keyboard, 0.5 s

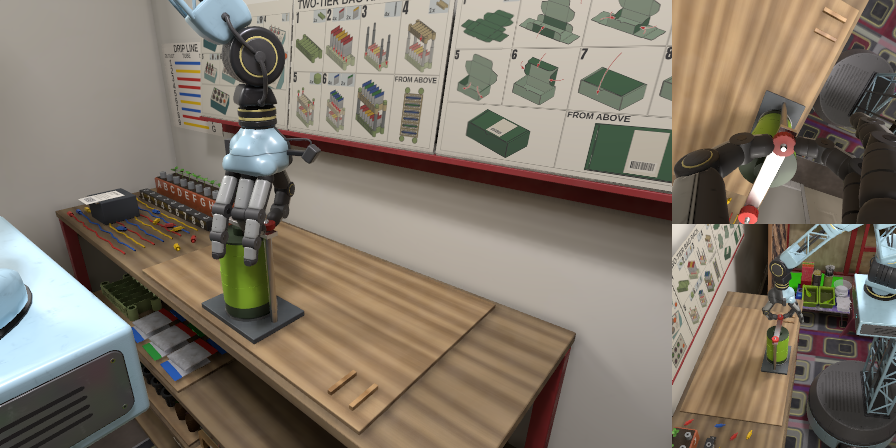R -125 283 680, 0 100 0, -40 0 -92, 21, tips 0 -24 157, 30 95 176, 0 20 160, -30 94 176. Base. Camera 1275, -1 38 93, 100 2 0

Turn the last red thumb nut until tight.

> e28 x15
